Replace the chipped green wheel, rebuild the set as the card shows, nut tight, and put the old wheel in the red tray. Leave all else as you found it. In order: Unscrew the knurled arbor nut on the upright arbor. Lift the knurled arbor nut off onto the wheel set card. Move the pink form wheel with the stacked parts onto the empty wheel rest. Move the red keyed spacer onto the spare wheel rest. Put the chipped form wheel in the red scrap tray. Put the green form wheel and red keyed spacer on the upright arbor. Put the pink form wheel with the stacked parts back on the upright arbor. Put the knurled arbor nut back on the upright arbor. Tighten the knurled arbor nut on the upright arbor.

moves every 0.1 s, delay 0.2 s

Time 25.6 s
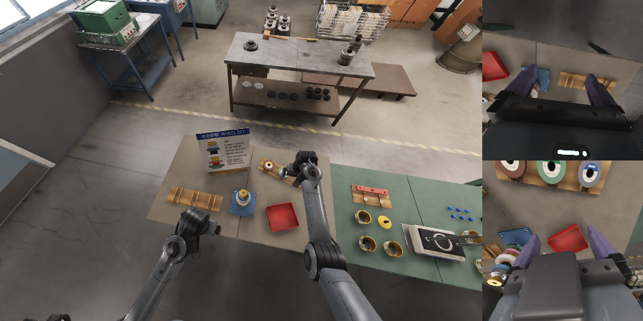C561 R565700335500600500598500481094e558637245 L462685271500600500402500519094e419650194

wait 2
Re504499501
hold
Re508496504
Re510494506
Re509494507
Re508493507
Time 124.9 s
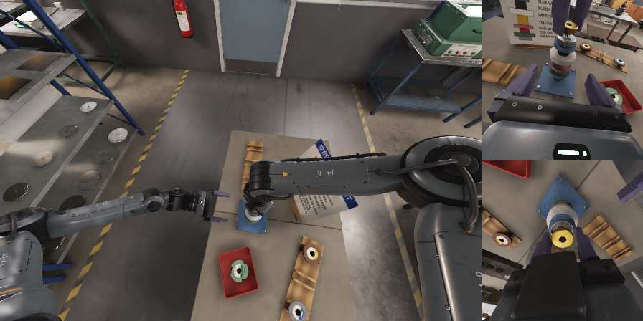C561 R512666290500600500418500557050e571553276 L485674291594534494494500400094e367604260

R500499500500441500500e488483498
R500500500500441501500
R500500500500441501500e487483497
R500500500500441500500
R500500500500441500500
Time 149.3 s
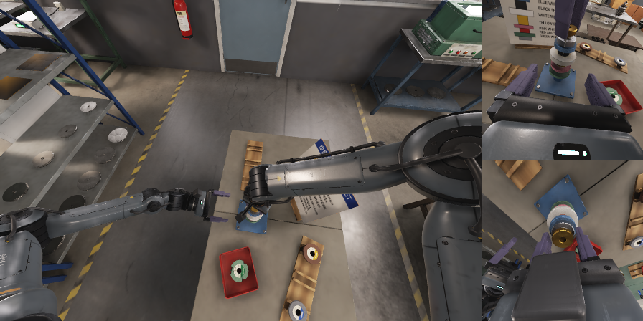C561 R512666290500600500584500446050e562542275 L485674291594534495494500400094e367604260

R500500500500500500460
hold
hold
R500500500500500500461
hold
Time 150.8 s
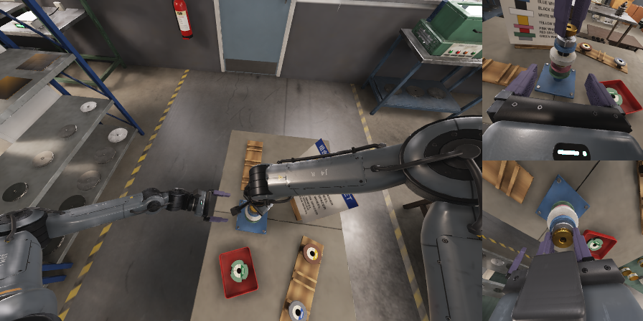C561 R512666290500600500550500414039e565546275 L485674291594534495494500400094e367604260

R499500500500554500500
R499500501500554500500e510513501
R499500501500555500500
R499500501500555500500
R499500501500555500500
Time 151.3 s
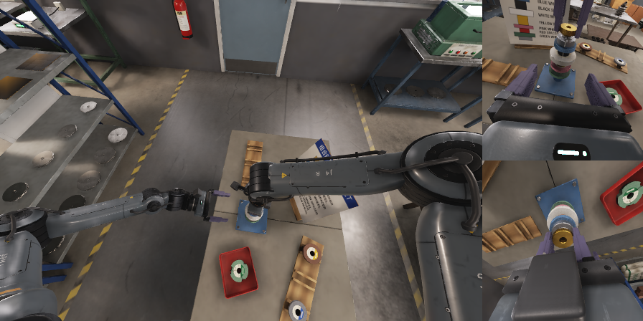C561 R513666290500600500452500412039e571554276 L485674291594534494494500400094e367604260

R499500502500555500500e508513500
R499500502500555500500
R500500502501554500500
R500500502501554500500
R500500502500555500500e504513499
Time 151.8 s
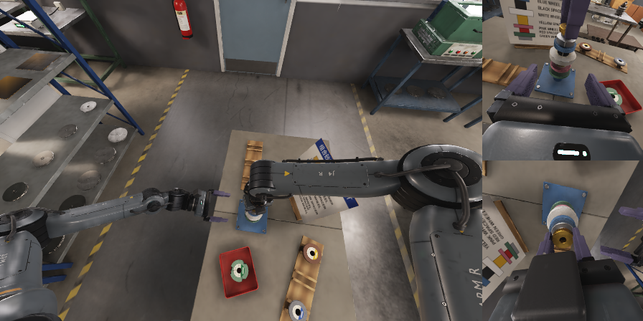C561 R512666290500600500400500497039e576563276 L485674291594534494494500400094e367604260

R500500502500555500500
R501500502500555500500
R501500502500554500500e500501500 Le499500500
R501500502500550500500
R501500501500545500500e501503500 Le500501500
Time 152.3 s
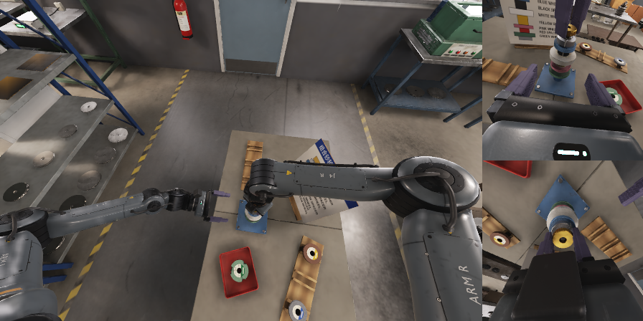C561 R512667290500600500446500584039e578568276 L485674291594534494494500400094e367604260

R501500501500543500500e499496500 Le500500500
R501500501500541500500e498495501 Le500500500
R501500501500541500500
R501500501500541500500e502505500
R501500501500541500500e499496500 Le500500500
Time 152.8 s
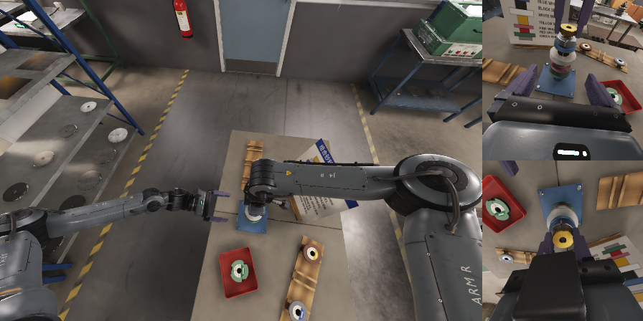C561 R512667290500600500523500597039e578569276 L485674291594534495494500400094e367604260

R501500501500542500500
R500500501500542500500
R500500501500538500500e501507500
R500500501500524500500
R501500500500509500500
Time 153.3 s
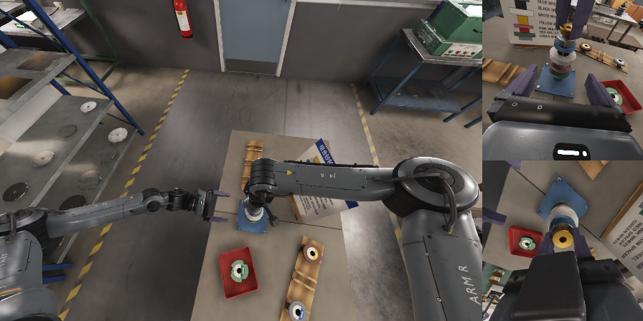C561 R512667290500600500583500556039e578570276 L485674291594534495494500400094e367604260

hold
hold
R501500500500502500531
hold
hold
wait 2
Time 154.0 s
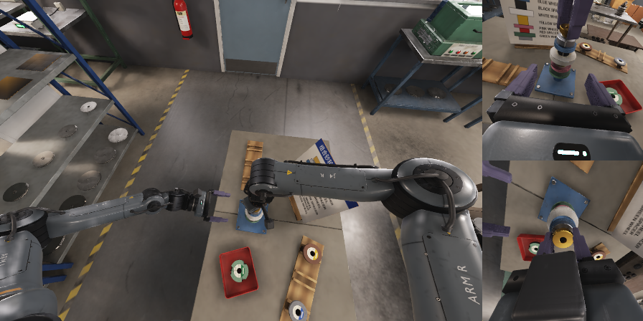C561 R512667290500600500587500549051e579571275 L485674291594534494494500400094e367604260

hold
R500497500
R500492500e498489501 Le500501500
R500482500e497476500
R499471500e496464499
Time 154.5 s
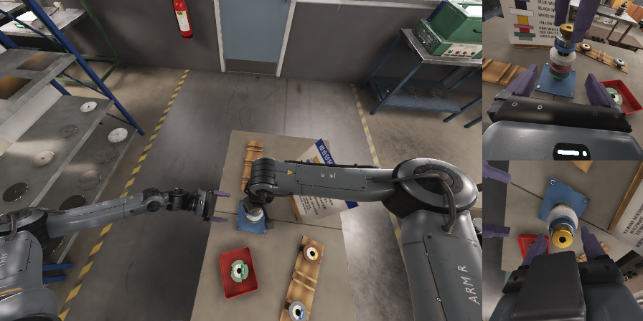C561 R512666290500600500587500548070e579569276 L485674291594534494494500400094e367604260

R500464500e499459496
R500462500
R501468499
R500478500e499482496
R500488500e497485497
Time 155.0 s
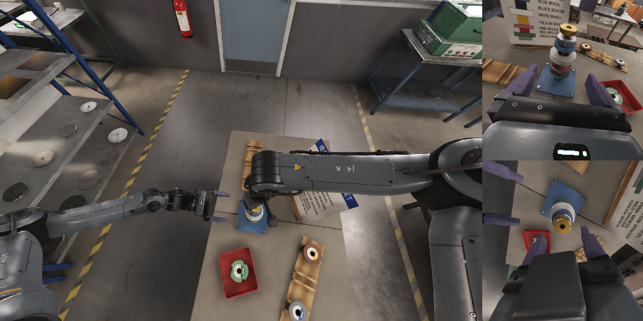C561 R512648290500600501587500548070e579551273 L485674291594534494494500400094e367604260

hold
hold
hold
hold
hold
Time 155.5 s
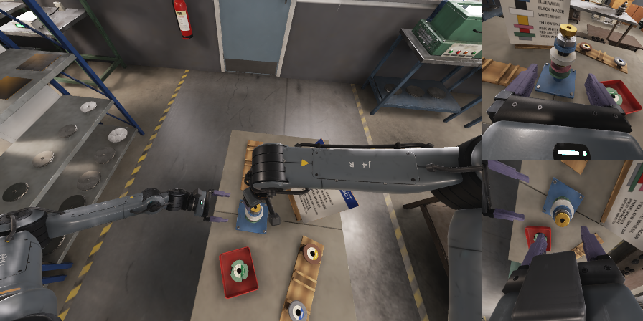C561 R512644290500600500587500548070e579547273 L485674291594534494494500400094e367604260

hold
hold
hold
hold
hold
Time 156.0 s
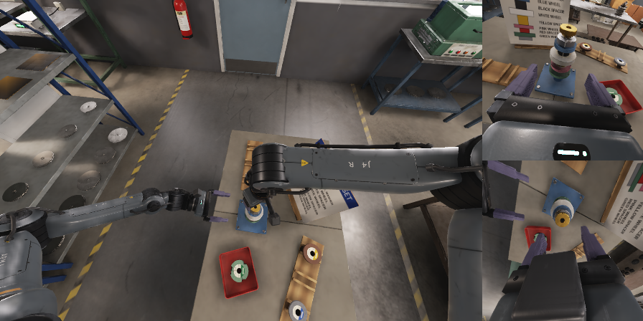C561 R512644290500600500587500548070e579548273 L485674291594534495494500400094e367604260

hold
hold
hold
hold
hold
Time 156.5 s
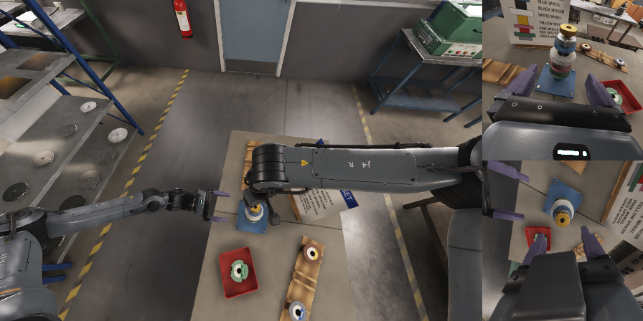C561 R512644290500600500587500548070e579548273 L485674291594534495494500400094e367604260

done
